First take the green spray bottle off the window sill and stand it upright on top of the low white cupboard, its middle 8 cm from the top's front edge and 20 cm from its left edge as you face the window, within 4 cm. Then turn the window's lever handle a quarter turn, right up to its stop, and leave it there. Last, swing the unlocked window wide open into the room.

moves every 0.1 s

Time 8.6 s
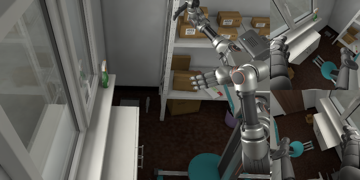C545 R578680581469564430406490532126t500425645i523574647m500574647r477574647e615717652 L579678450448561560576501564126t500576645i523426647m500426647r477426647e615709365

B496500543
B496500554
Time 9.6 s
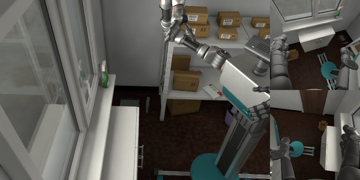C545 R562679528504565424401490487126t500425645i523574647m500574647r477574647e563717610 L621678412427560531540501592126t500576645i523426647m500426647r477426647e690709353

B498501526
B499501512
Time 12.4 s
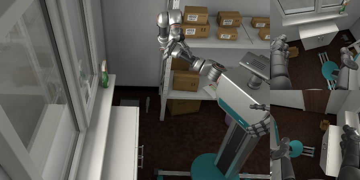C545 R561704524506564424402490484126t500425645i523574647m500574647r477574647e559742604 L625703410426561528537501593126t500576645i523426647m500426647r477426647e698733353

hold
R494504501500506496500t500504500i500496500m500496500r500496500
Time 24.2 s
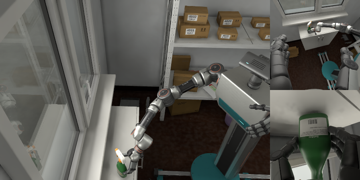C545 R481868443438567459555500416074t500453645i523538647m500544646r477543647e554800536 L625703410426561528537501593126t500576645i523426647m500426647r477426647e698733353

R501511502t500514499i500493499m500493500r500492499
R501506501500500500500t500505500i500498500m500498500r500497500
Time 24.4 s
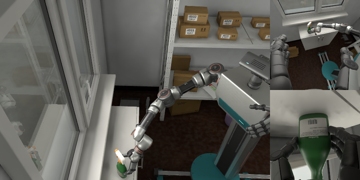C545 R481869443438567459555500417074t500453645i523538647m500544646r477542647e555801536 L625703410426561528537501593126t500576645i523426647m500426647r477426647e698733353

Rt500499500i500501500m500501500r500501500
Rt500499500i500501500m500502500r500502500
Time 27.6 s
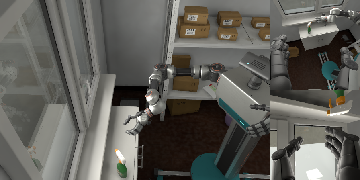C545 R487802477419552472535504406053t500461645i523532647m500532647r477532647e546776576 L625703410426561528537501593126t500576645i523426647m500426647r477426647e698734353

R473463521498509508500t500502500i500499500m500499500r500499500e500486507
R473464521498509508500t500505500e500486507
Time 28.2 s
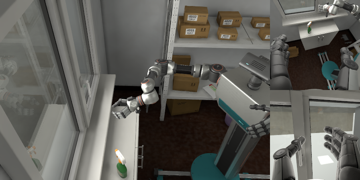C545 R469777491407534487515504401044t500467645i523529647m500529646r477529647e546767579 L625703410426561528537501593126t500576645i523426647m500426647r477426647e698734353

R473463521498509508500i500502500m500502500r500502500
R474464521498508508500
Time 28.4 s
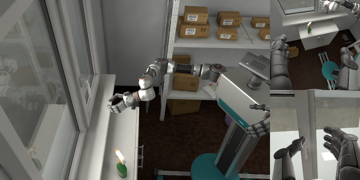C545 R463769496404529493508503400044t500469645i523530647m500530646r477530646e546765578 L625703410426561528537501593126t500576645i523426647m500426647r477426647e698734353

R475465519498508508500m500501500
R476469518498508507500t500499500e499487495
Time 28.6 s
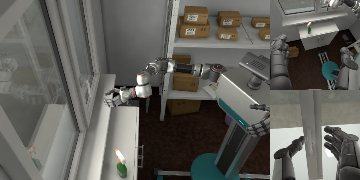C545 R457760501403523499502502400045t500468645i523531647m500531646r477531646e546763577 L625703410426561528537501593126t500576645i523426647m500426647r477426647e698734353

R482477513498506505500e501487498
R489485509499504504500e500489498
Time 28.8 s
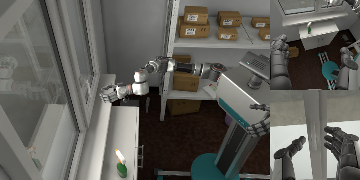C545 R452755504402519503497500400045t500468645i523531647m500531646r477531646e546760577 L625703410426561528537501593126t500576645i523426647m500426647r477426647e699733353

R495493505
hold
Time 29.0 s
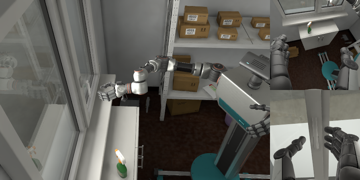C545 R451753506402517505495500400046t500467645i523531647m500531646r477531646e546758576 L625703410426561528537501593126t500576645i523426647m500426647r477426647e698734353

hold
hold
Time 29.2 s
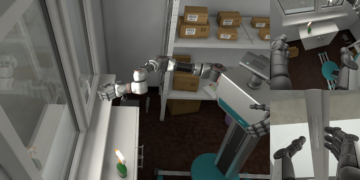C545 R451753506402517505495500400046t500467645i523531647m500531646r477531646e546758576 L625703410426561528537501593126t500576645i523426647m500426647r477426647e698733353

hold
R491502500t500503500i500497500m500498500r500497500
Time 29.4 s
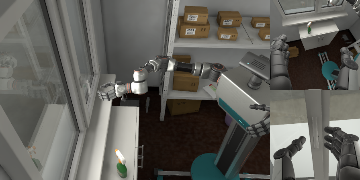C545 R451753506402517505495500400046t500467645i523531647m500531646r477531646e546758576 L625703410426561528537501593126t500576645i523426647m500426647r477426647e698733353

R481503500i500499500m500499500r500499500
R472505500t500508498i500496499m500496499r500496499e498498487
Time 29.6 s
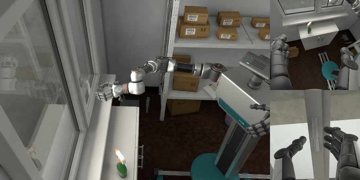C545 R446754506402517505495500400043t500469645i523529647m500530646r477529646e546759574 L625703410426561528537501593126t500576645i523426647m500426647r477426647e698733353

R467506501t500504500i500496500m500496500r500496500e497496483
R470506501t500504500i500495500m500496500r500496500e497497483
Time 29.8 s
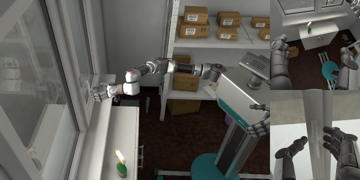C545 R438756506402518505495500400037t500473644i523527646m500527646r477527646e545758571 L625703410426561528537501593126t500576645i523426647m500426647r477426647e698734353

R475504501t500505501i500494501m500494501r500494501e498498485
R482502502502499500500t500511500i500490500m500490500r500490500
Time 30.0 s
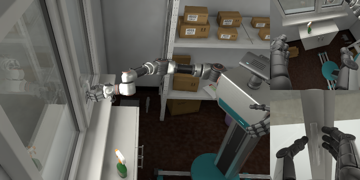C545 R433756506402518505495501400031t500475645i523523647m500524647r477524647e545757567 L625703410426561528537501593126t500576645i523426647m500426647r477426647e698733353

R487502505505500500500t500510500i500490500m500489500r500489500
R493501506508500500500t500506498i500496499m500497499r500497499
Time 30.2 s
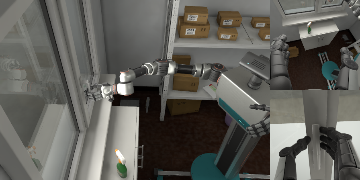C545 R430757507402517506495506400018t500482645i523518647m500517646r477517647e544757565 L625703410426561528537501593126t500576645i523426647m500426647r477426647e698733353

R498500507511500500500t500501500i500499500m500499500r500499500
R500498510514500499500t500501500i500498499m500499500r500499500
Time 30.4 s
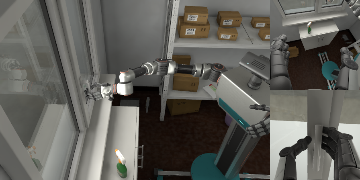C545 R430757508402517507495515401018t500483644i523522648m500518646r477517646e544756566 L625703410426561528537501593126t500576645i523426647m500426647r477426647e698733353

R501497512516500499500t500508498i500491498m500495499r500494499
R501497514517500499500t500516493i500485495m500490497r500490497e502489507
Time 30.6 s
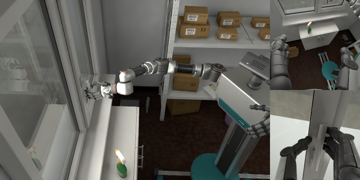C545 R430756509402517509496527404014t500486643i523526649m500518646r477514646e545755566 L625703409426561528536501593126t500576645i523426647m500426647r477426647e699733353

R501497516518501499500t500519491i500479494m500488496r500489496e503484506
R501496520519501499500t500513494i500479494m500489496r500494497e503482507
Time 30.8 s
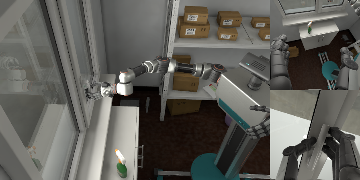C545 R430755509402516510497539408002t500497638i523529649m500517646r477507643e545752566 L625703408426561528536501593126t500576645i523426647m500426647r477426647e699734353

R502495525519501499500t500504499i500478494m500491497r500499500e503484510
R503493529520501499500t500495503i500479495m500494498r500504502e503488512
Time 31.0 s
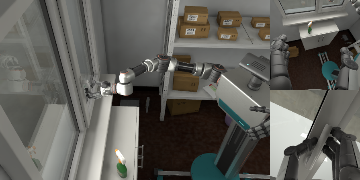C545 R430754511402514512497551414002t500498638i523532649m500518646r477507643e545748567 L624703408426561529536501593126t500576645i523426647m500426647r477426647e699733353

R503491530520501499500t500492504i500479496m500495499r500505502e503491512
R503490529520502499500e503491510
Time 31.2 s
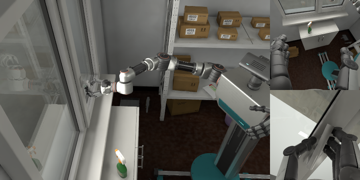C545 R430753513402513514497559420007t500495640i523535649m500520647r477509644e546747568 L624703408426561529536501593126t500576645i523426647m500426647r477426647e699734353

R503489527521502499500t500497501i500475495m500491497
R503487526521501499500t500502498i500472494m500488496r500499499
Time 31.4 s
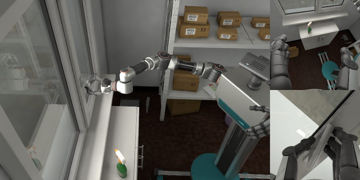C545 R430752516402511517497573431012t500492641i523537650m500521647r477511645e546745568 L624703408426561529537501593126t500576645i523426647m500426647r477426647e698734353

R503485526521501499500t500505498i500471494m500487496r500497499
R503484525521501499500t500506497i500469493m500486496r500496499
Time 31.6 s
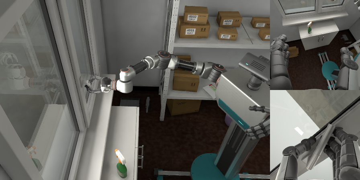C545 R430750518402510518498582442008t500495640i523537649m500521647r477509644e547744569 L624703408426561529537501593126t500576645i523426647m500426647r477426647e698734353

R504482524520501499500t500506497i500469493m500486496
R504480523520501499500t500504498
